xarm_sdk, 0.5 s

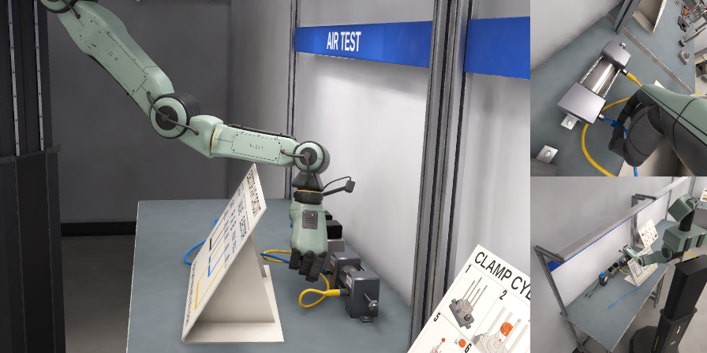R 711 4 46, -25 30 -92, 38 -84 -38, 0, tips 24 44 127, 25 68 130, 8 54 76, -14 52 67. Base. Camera 1143 -1322 565, -37 91 -21, 92 38 3
arm.set_servo_cartesian([711.1, 3.7, 45.7, -157.5, 5.4, 26.5])
arm.set_gripper_position(0)
arm.move_thumb(23.8, 43.8, 127.4)
arm.move_index(24.6, 68.0, 129.8)
arm.move_middle(8.2, 53.9, 75.9)
arm.move_ring(-14.2, 52.1, 67.5)
base.move(0.0, 0.0, 0.0)

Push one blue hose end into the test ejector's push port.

arm.set_servo_cartesian([718.7, 8.3, 46.0, -157.0, 5.4, 27.0])
arm.move_thumb(23.9, 60.9, 119.3)
arm.move_index(29.8, 47.2, 114.0)
arm.move_middle(8.2, 53.1, 76.5)
arm.move_ring(-14.2, 52.2, 67.5)
base.move(0.3, 0.0, 0.0)
